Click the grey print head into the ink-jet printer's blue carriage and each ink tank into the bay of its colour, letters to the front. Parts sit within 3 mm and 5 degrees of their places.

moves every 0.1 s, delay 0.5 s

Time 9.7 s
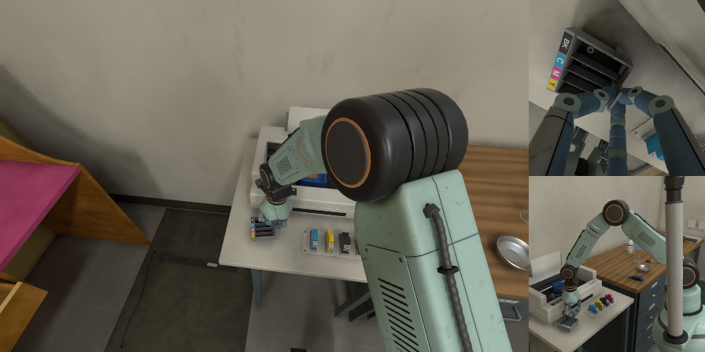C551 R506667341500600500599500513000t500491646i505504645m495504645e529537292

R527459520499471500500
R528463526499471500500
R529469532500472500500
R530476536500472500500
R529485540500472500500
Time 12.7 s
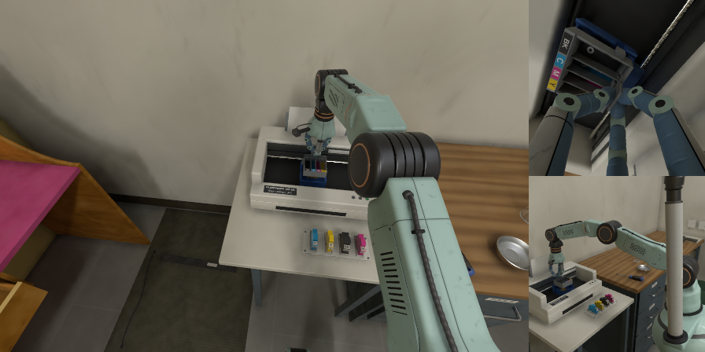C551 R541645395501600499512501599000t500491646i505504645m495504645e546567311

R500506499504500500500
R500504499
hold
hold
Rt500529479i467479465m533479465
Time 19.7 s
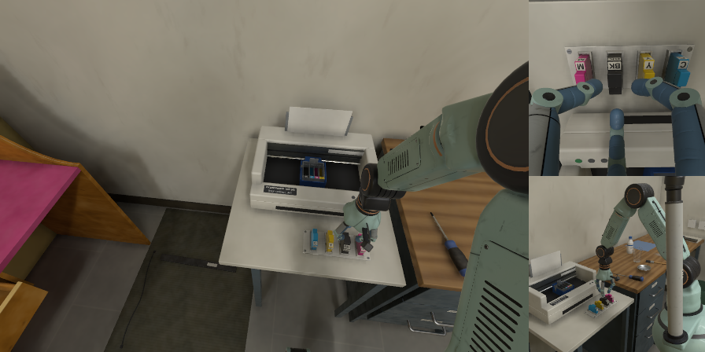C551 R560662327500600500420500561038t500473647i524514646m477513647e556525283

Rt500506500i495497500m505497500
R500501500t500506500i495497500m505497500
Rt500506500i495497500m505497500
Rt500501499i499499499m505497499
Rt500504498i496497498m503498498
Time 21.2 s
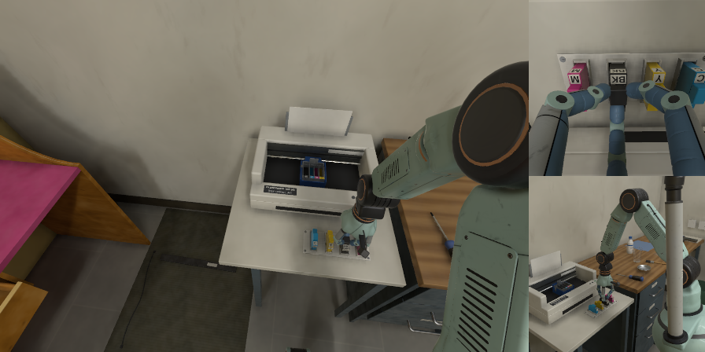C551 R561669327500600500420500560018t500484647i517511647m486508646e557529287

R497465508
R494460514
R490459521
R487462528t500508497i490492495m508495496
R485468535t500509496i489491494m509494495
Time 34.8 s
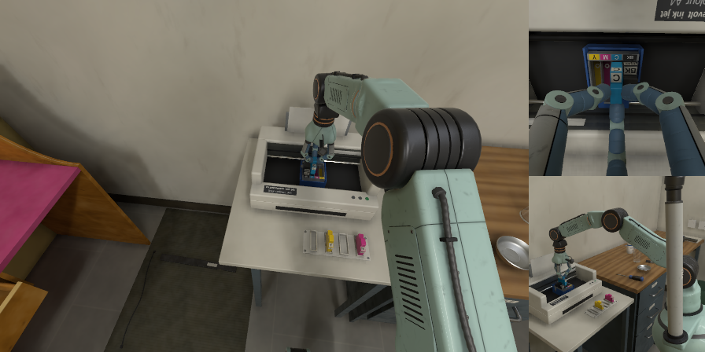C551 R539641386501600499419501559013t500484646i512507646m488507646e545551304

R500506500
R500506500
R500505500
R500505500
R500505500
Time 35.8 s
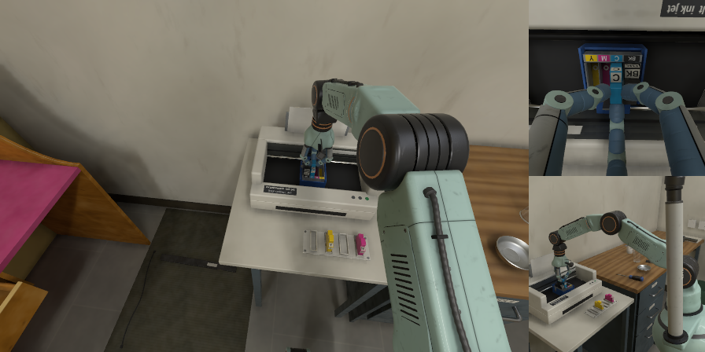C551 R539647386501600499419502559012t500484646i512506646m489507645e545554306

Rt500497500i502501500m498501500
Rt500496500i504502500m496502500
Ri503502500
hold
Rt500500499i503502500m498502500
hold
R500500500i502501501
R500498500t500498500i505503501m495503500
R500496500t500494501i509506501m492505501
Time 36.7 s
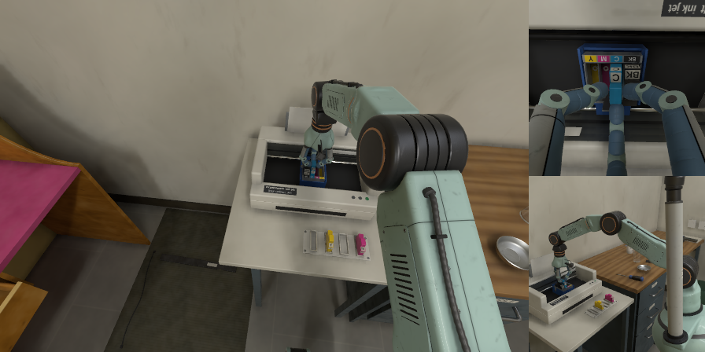C551 R539647386501600499419501559021t500480646i516509645m485509645e545554306

R500494501t500494501i507504501m493503501
R501493500499497500500i503502500m496502501
R502492500499493500500
R503493500500488500500t500499500
R504494500500484501500
R504497499499482501500
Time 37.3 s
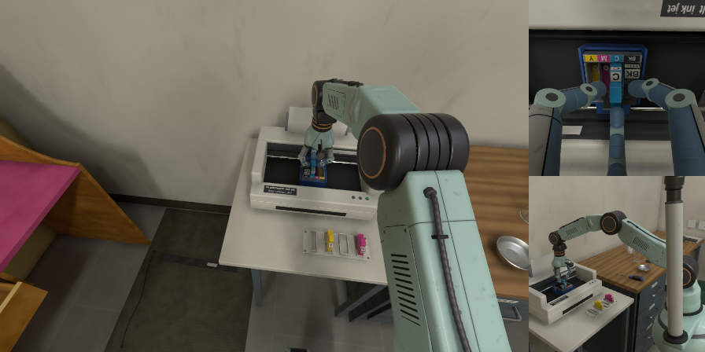C551 R539645387501600499419502558036t500475646i523513647m478513646e545554305

R504499499498481501500
R504502500499481501500
R504504500499482501500
R504507499499487500500
R502510500500494500500
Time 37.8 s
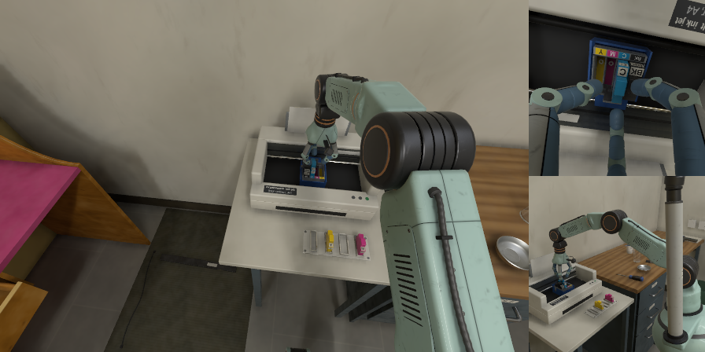C551 R541642386501600498407501538037t500473646i523513646m477513646e546553305

R501512500500498500500
R500511500
R500510500
R500510499
R500512499
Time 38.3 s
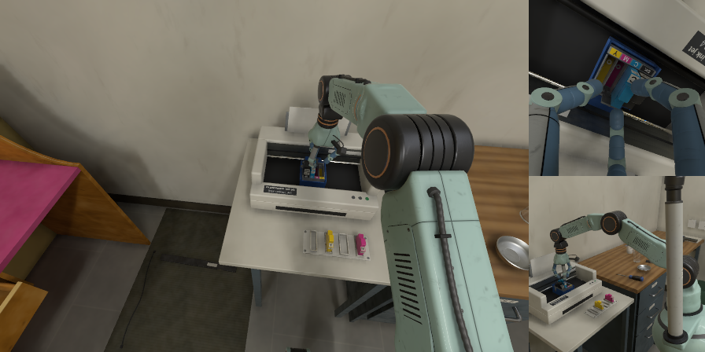C551 R542645386500600497401501512037t500473646i523513646m477513646e547555306

R500514499501500500500i501501502
R501513499501500499500
R501509499501500499500i501501501m499502502
hold
Ri501501502m499502502
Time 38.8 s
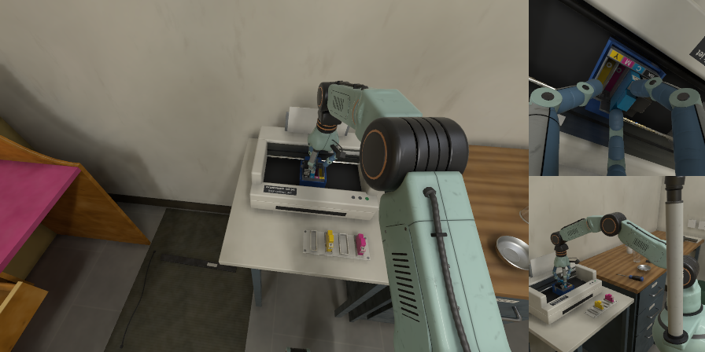C551 R542649386500600497401500512037t500473646i523513646m477513646e547557307

hold
Rm498502502
Ri501501502m498502503
R500507500
R500504500
R500497499i501501502m497503502
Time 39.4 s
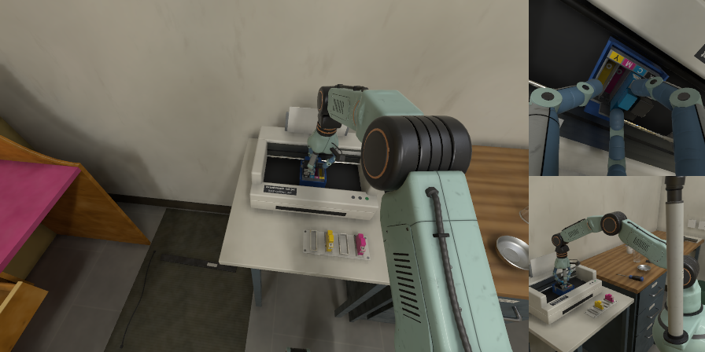C551 R542650387500600499401500511037t500473646i523513646m478513646e547555307

R501489498
R504482492500502499500i500500499
R508480483500505500500m500499499
R514483471500508500500
R520490460500510500500
R524495453500511500500m501499499
R525498451500512500500
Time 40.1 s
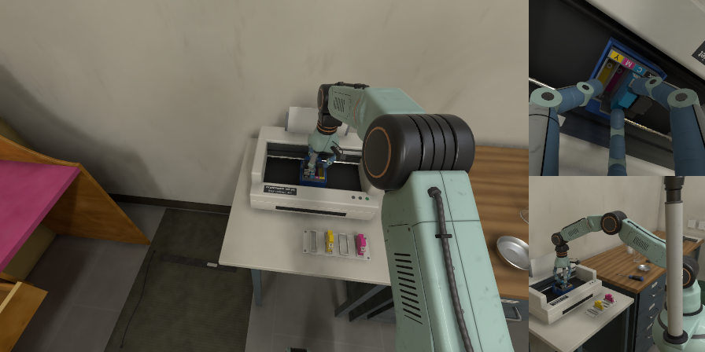C551 R543647385500600499401501512040t500473646i524514648m476515648e547552304

R524502450500513500500
R524504451499512500500
R525507451499512499500
R524510452499512499500
R523515453499511500500
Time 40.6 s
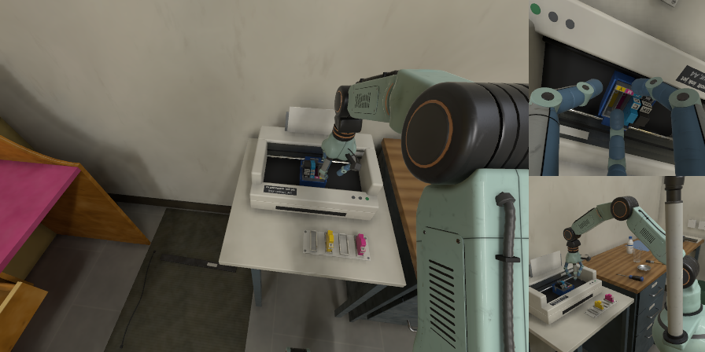C551 R553641366500600500404500528038t500473646i524514647m477514647e552531290

R522520457500511500500
R518525465500509500500
R513527475499506500500
R507523486499503499500
R503516494
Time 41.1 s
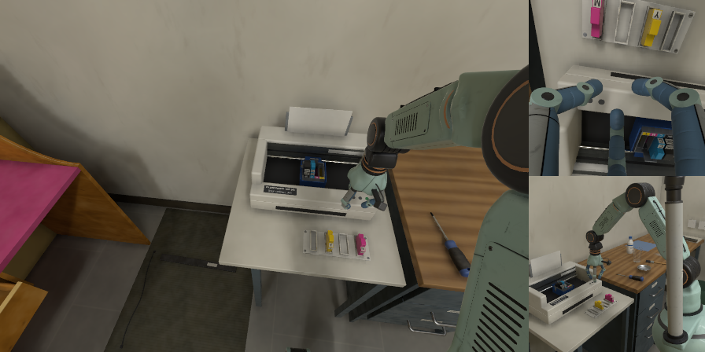C551 R566645340500600500413500549038t500473646i524514647m477513646e558521278

R500507499500501500500
hold
hold
R500504500
R499509500
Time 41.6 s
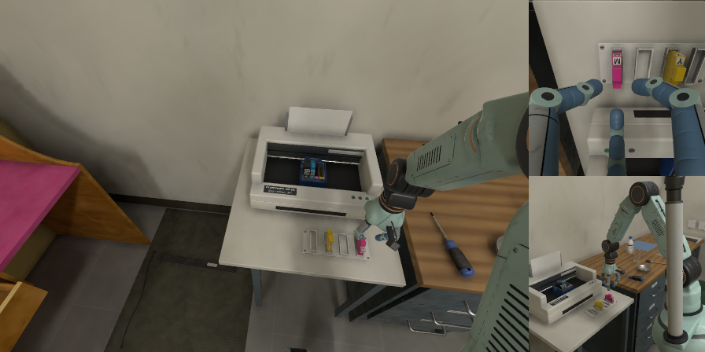C551 R573657325501600500420500560038t500473646i524514647m477513646e561522279

R499514500500499500500
R499516501
R499516500
R500514500t500504500i495497500m504498500
R500511500
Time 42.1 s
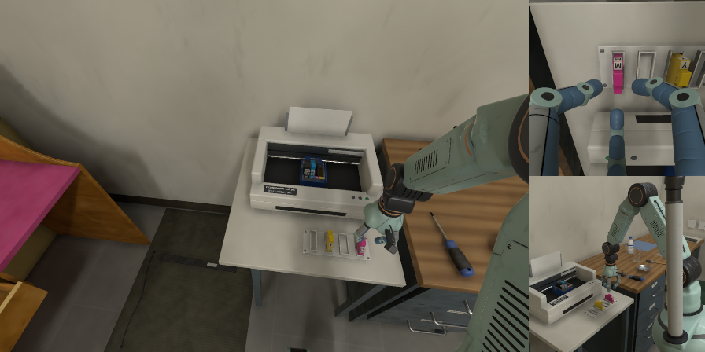C551 R573659325500600500420500560038t500473646i524514647m477513646e562524281

R500507500t500504500m504498500
Rt500504500i495497500m504497500
Rt500504500i495497500m504497500
Rt500504500i495497500m504498500
Rt500504500i495497500m504498500
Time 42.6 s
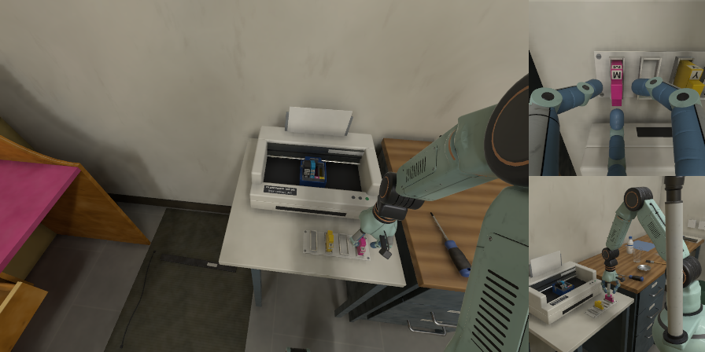C551 R573667325500600500420500559034t500475646i522513647m479513646e563529286

Rt500504500i495497500m504498500
Rt500504500i495497499m504497500
Rt500501500i498499499m501499500
Rt500503498i494496496m505497497
Rt500507496i490494494m509495494
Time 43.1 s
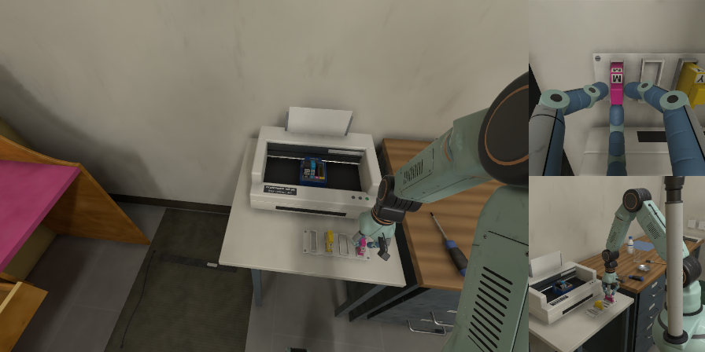C551 R573669325500600500420500559020t500482646i515509647m484509647e563529286

Rt500509495i488493493m511494493
Rt500508496m510495495
R500497500
R500492501
R499483501
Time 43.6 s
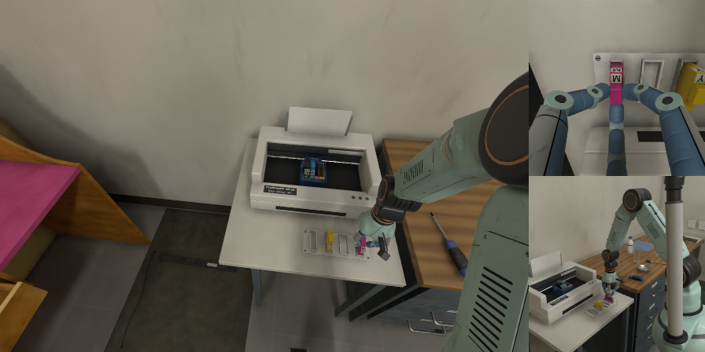C551 R573669325500600500420500559014t500484646i512507646m487507646e563529286

R498474503
R496464508
R494459514
R490459522
R486462529
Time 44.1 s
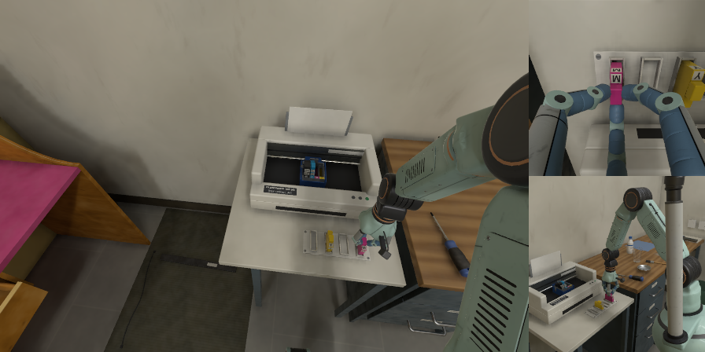C551 R572665325500600500420500559013t500484646i512507646m487507646e562527284

R483468535
R481473539
R480479542i490493494
R479484544
R478489545
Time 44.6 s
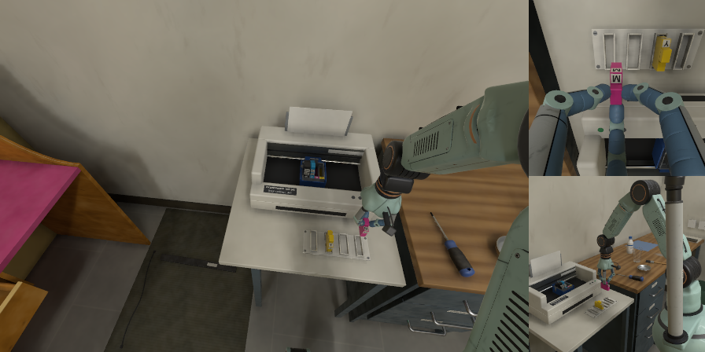C551 R567642337501600500420501560013t500484646i512507646m487507646e558519275

R478492546
R477496547
R477500546
R479507543500499500500
R482513537
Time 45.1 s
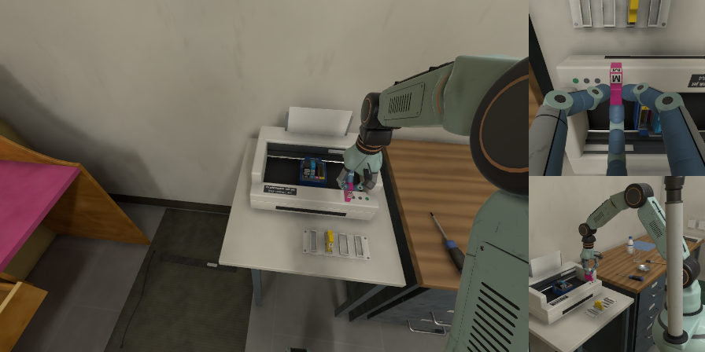C551 R556632360501600499420501560013t500484646i512507646m488507646e553525284

R487518527
R492518516
R497514507
R500509502
hold
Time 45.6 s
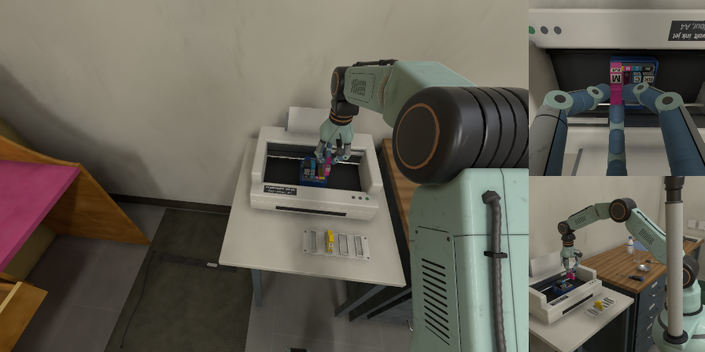C551 R545635382501600498419502559013t500484646i512507646m488507646e548544300

hold
R500500500
hold
hold
R500502501
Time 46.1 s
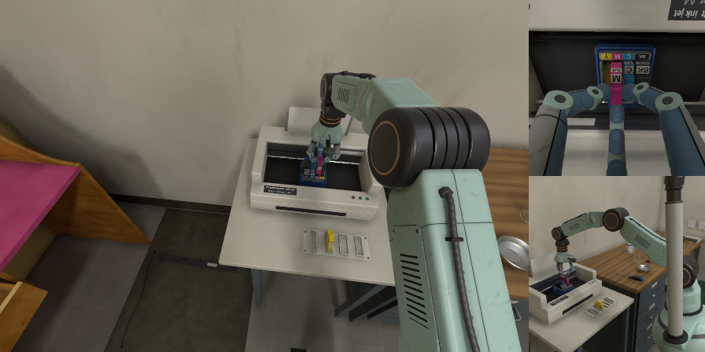C551 R543641385501600499419501559013t500484646i512507646m488507646e547550304

R499504502500501500500
R499505502
R499505501
R500506500
R500506499i490492494
R500506500
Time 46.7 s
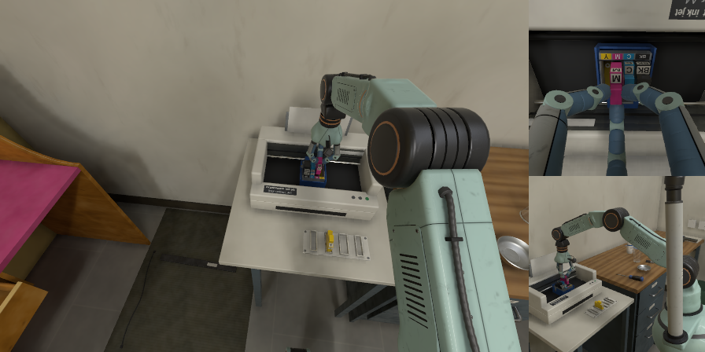C551 R543642385501600499420501559013t500484646i512507646m488507646e547551304

R500506500
R500506500
R500506500
R500506500
hold
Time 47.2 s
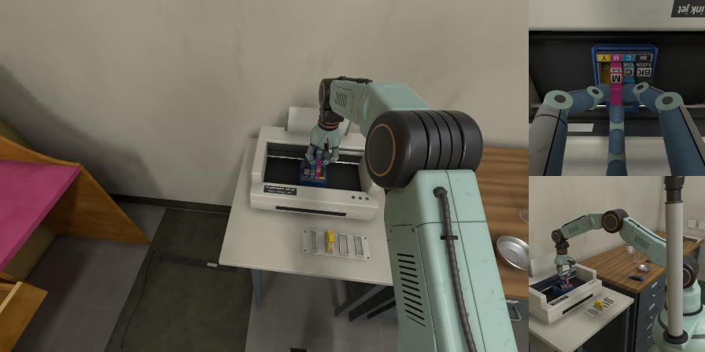C551 R543645386501600499420501560013t500484646i512506646m488507646e547552305

hold
R501502500t500506497i493495496m506497497
R500501500t500502499i498499499m502499499
R500500500t500499500i501501500m499501500
R500498500t500499500i501500500
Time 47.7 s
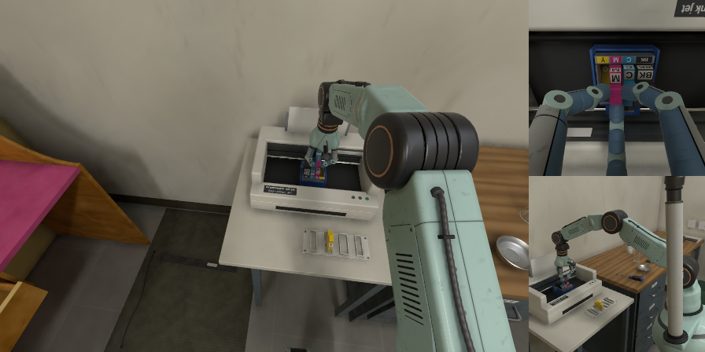C551 R543647386501600499420501560013t500484646i512506646m488507645e547553305

R500496500t500497500i502501500m498501500
R500494500500499500500t500495500i505502500m496502500
R501492500500496500500t500490500i510506499m491505500
R502491500500492501500t500493501i509506500m492505501
R504493500499487501500
R505496500499483501500
R505498500499481501500i500501500
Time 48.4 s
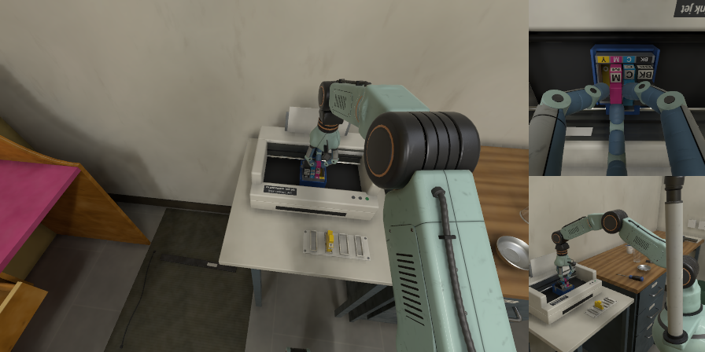C551 R543646386501600499420501560018t500481646i514508647m486508646e547552305

R504499500499480501500m499501500
R504502500498481500500
R504505500498483500500
R503509500499488500500
R502510500500495500500
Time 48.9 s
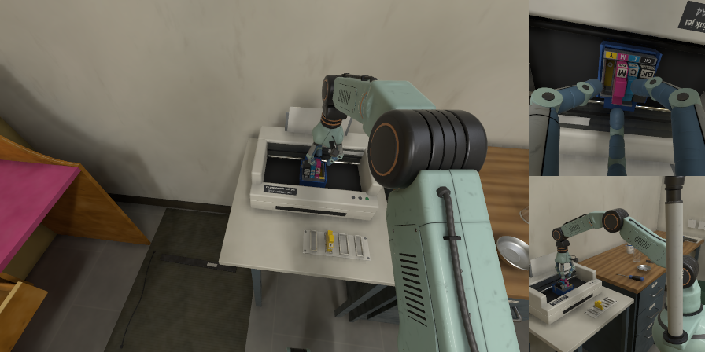C551 R545642386499600498408500540037t500473647i524513646m478513647e548552305

R501511499
R500511500
R500511500500500500500
R500512499
R500513499500500500500i501500501
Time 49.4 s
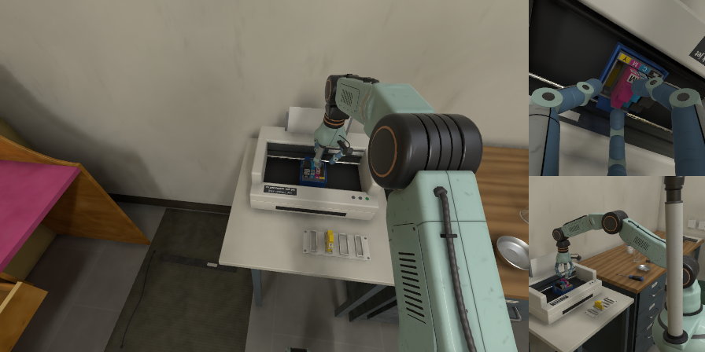C551 R547645385500600496401500512038t500473647i523514646m477514647e549555306

R500515499501500500500
R500515499501500499500i503502503m498502503
R500512499501500499500i503502503m496502504
Rm495503504
Ri503503503m494503504
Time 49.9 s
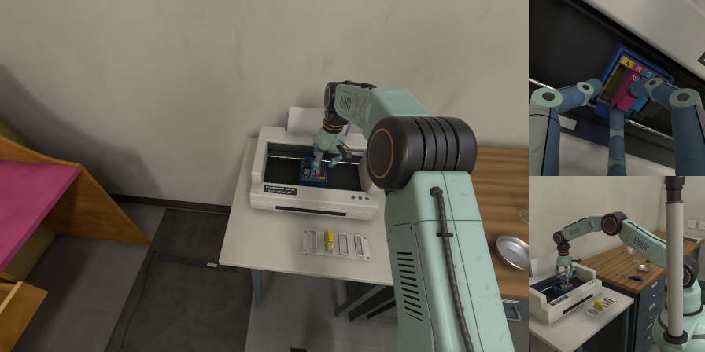C551 R547649386499600497401499512035t500473647i521512644m478512645e549556307

Ri504503503m494504503
Rm493504503
Ri505504503
R500507500m492504504
R500504500m491505504
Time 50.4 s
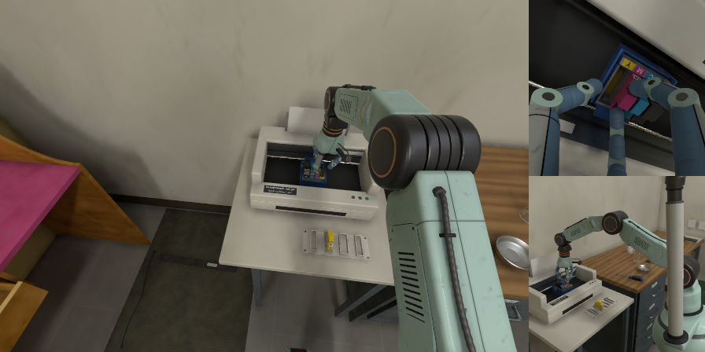C551 R546650386499600499401499511034t500473647i522512646m480512646e549555307

R500497500i506504503
R499490498i506504502m490505503
R500484493500502499500i501500500m494503501
R501480485500505500500i498498498m503498498
R501484472500508500500i497498498m505497498
R501489461500511500500m505497498
R501495453500513500500
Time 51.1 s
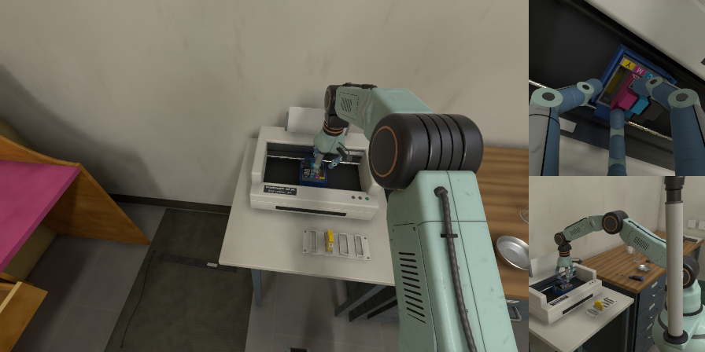C551 R547647385500600499401500512045t500473647i527516649m471517649e549553305

R502499451500513500500
R502502450499513500500
R502505450499513500500
R501509451499513500500
R501513451499513500500
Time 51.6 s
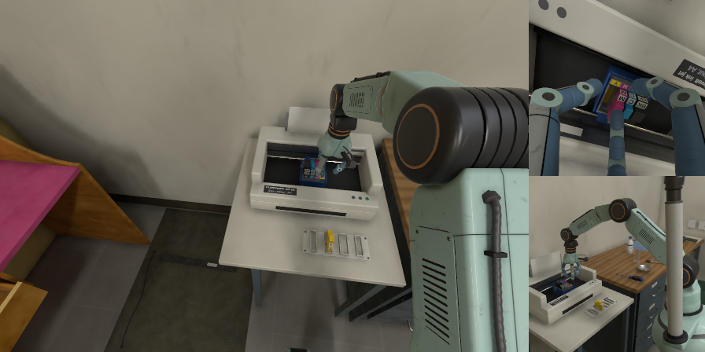C551 R547641369500600500404500528039t500473647i524514647m476514647e550535294

R502518455499512500500
R502523461500511500500
R501526472500508500500
R500525482499505500500
R500519491
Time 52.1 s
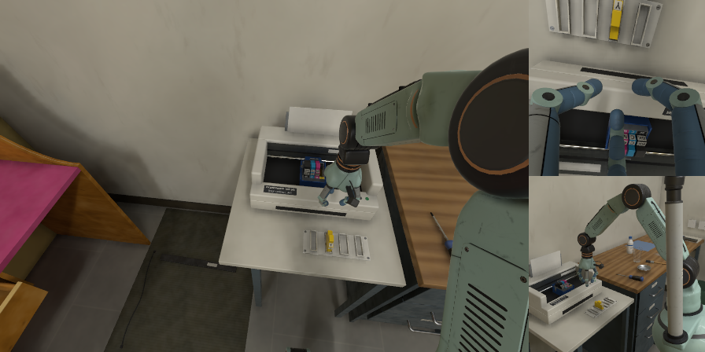C551 R548646339499600500415499552039t500473647i524514647m476514647e550522280

R500511497
R500505499
hold
hold
hold
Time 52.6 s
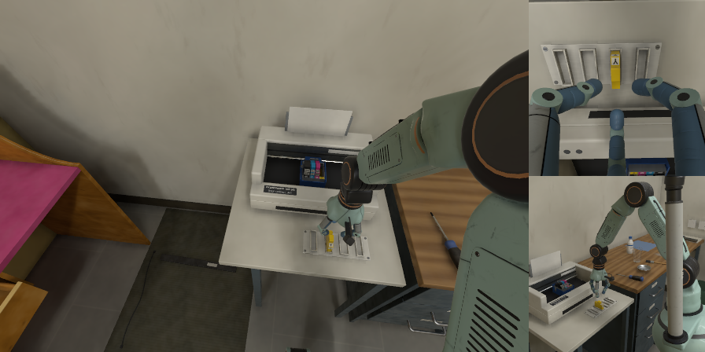C551 R549658328499600500421500561039t500473647i524514647m476514647e551522280

R500504501
R500508501501500499500
R500513501
R500516501500499499500
R501516501
R501514500t500506500i496497500m504497500
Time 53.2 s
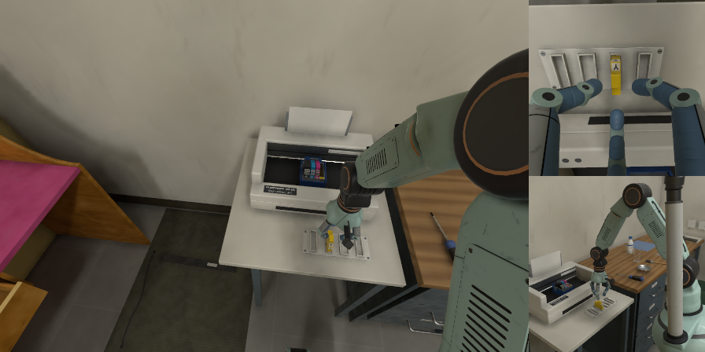C551 R549659328499600500421500561039t500473647i524514647m476514647e551523282

R500510499
R500507500t500506500i496497500m504497500
Rt500506500i495497500m505498500
Rt500506500i495498500m505498500
Rt500506500i495498500m505498500
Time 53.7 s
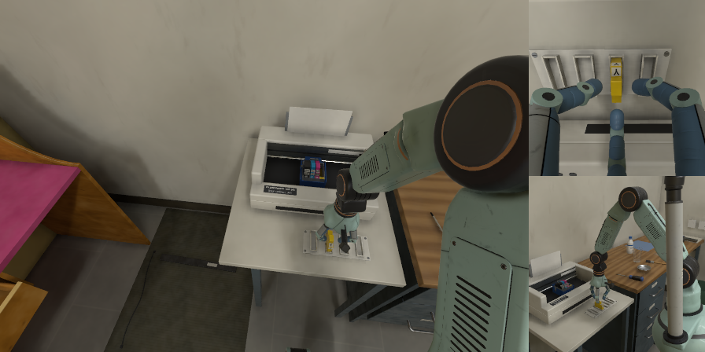C551 R549667328501600500420501560037t500474647i523514647m477513647e550528287

Rt500506500i495497500m505497500
Rt500506500i495497500m505497500
Rt500501500i500499500m505497500
Rt500503498i497498498m502499499
Rt500507496i493495496m505496496
